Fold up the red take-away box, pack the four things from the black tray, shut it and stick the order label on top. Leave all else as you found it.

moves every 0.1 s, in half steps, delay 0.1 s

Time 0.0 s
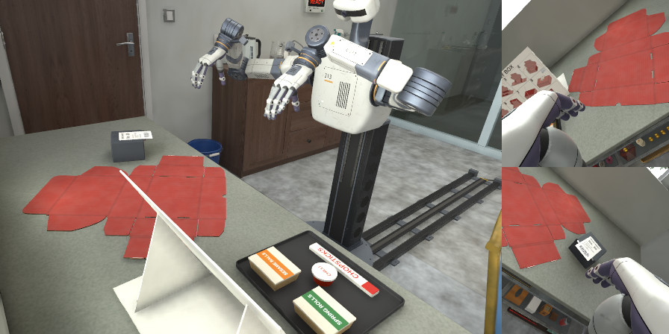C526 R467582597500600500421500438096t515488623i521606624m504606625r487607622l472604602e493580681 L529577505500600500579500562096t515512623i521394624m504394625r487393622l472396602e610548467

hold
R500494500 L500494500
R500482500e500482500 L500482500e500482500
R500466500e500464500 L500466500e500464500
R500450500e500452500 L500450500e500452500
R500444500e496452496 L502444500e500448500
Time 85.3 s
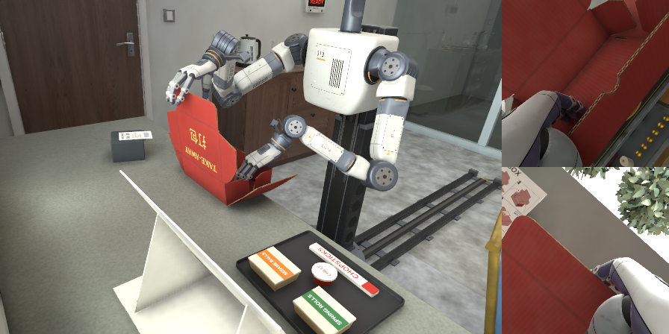C526 R459575502480595474440467427096t515488623i521603625m504606625r487607622l472603603e482589597 L511638505496600498594505533092t516505624i521397625m504398625r488396622l472397603e610626504

R439518452
R439514452i500505498
R445500456i500503499 Lm500501502
R448484461
R462468492
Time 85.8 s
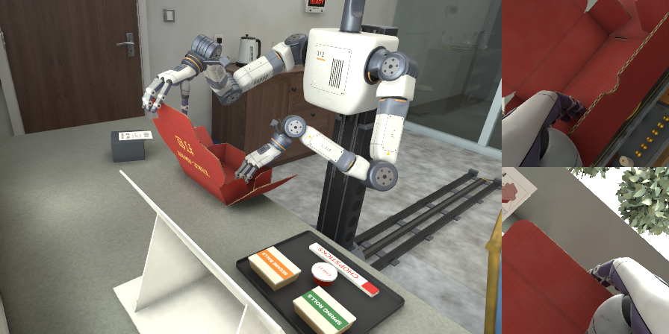C526 R446577491480595474440467427096t515488623i521604625m504606625r487607622l472603603e482584591 L511638505496600498594504533093t516505624i521397625m504397625r488396622l472397603e610626504

R480462533
R497464574i500501500 Lm500500501
R510468595
R511482573e482508555
R506494534
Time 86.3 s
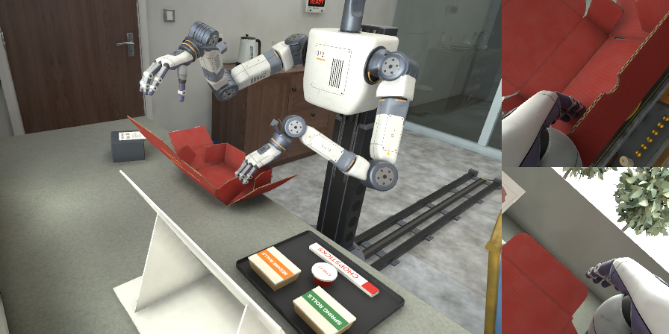C526 R444568503479594474440466427096t515488623i521606624m504606625r487607622l472603603e478582596 L511638506496600498594505533093t516505624i521397625m504397625r488396622l472397603e610626504

hold
Lm500500501
hold
Lm500499502
hold
R494502498
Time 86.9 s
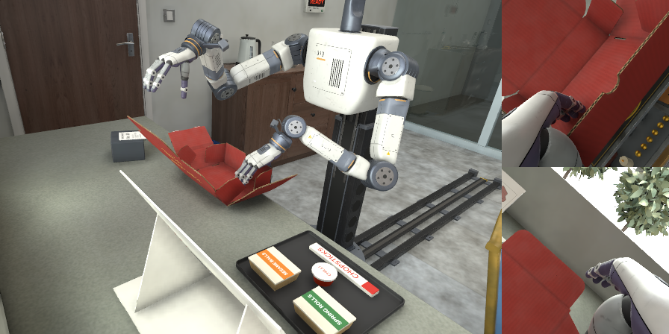C526 R445567506479594474440467427096t515488623i521606624m504606625r487607622l472603603e477582600 L511638506496600498594505533093t516505624i521397625m504397625r488396622l472397603e611626504

hold
hold
Lm500499501
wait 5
Lm500499500
hold
R497512514502492500500t500517502i500484501m500488500r500488500l500490505 Lt500496502i500504500m500504500r500505500l500504502
R497528546504478500500 L498520498m500506501
R497540574504468498500t500515501i500487500m500489500r500489500l500490505 L498520496
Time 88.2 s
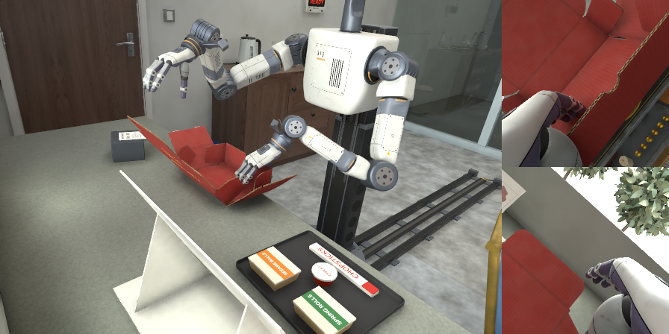C526 R445568507480594474441467426096t515490623i521602625m504604625r487605622l472601604e477582601 L511638505496600498594504533092t516505624i521398625m504397624r488397622l472398604e611626504

R496544586504462498500t500510500i500489500m500488500r500488500l500489502 L498520498m500507502
R498544586504460498500t499510500i500494500m500488500r500488500l500490501 L498520496m500507502
R499544582506460498500t500506500i500494500m500488500r500488500 L498520496t499500500
R499544580506460498500t500504500i500496500m500495500r500495500 L498522496t499501500m500507502
R497546580504460498500i500498500m500499500r500497500
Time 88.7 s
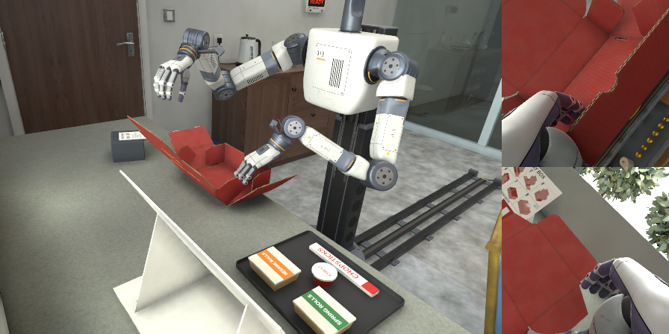C526 R445577526488595473466470411057t515511625i521584625m504584625r487584622l472584609e476589623 L510638505496600498594505533086t515502625i521401625m504400624r488401622l472401605e610626504

R497546580504462498500t501515498i500491499m500497499 Lt500501500m500506503
R497546580506462498500t500505500i500497500 Lt500501500
R497544578506460498500t501517497i500490499m500493499r500499500
R497544576506460498500t499493501i500504501m500500501
R497546576506460498500t499492500 Lm499504502
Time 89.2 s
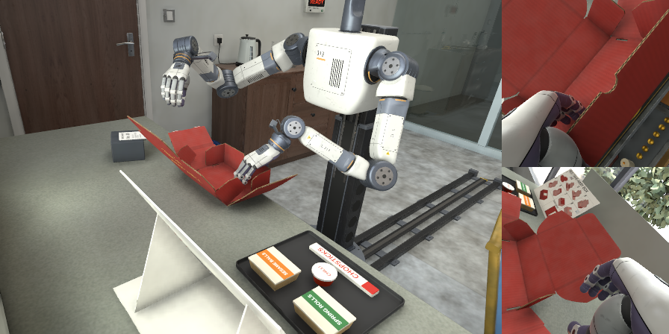C526 R446588546497597474497474403041t516521624i521576625m504579625r487581622l472583609e479591641 L510638505495600498594505533088t515505625i521401625m504402625r488401622l472401605e610626504

R497546576506462498500 Lt501501500i500503501r500503500
R497548574506462498500t500495500i500502500 Lt501496501i500505501m500503501r500507500l501505503
R497552572506460498500 Lt500494501i500505501m500503500
R494566562508464499500 Lt500494501
R489584545510470501500 Lm500503501
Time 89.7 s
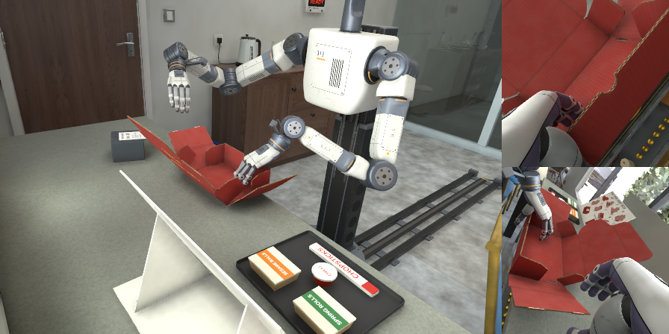C526 R446599565505598479528478407051t515513624i521580626m504580626r487581622l472583609e482591651 L510638505495600498594505533084t515503626i521405626m504402625r488407622l473405607e610626504

R490602525514476503500 Lt500498500i500503500l499500500
R492608505516480507500 Lr500501500
R496586494514486507500 Lm500504501
R497548492 Ll500499500
Lt500501500r500501500
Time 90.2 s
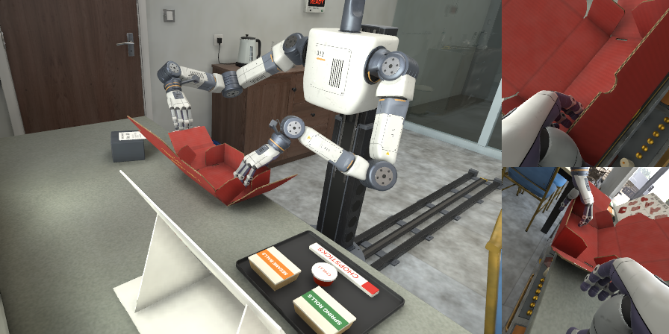C526 R445620572506599490547488412052t515513624i521580626m504580626r487581622l472583609e484594650 L510638505495600498594505533080t515499626i521405625m504402624r488409622l473409609e610626504

R498504498 Lt500502499i500502500
R498502498m500501499 Lt500503499i500501500m500503501
Lt500503499
hold
Lt500502500m500502501
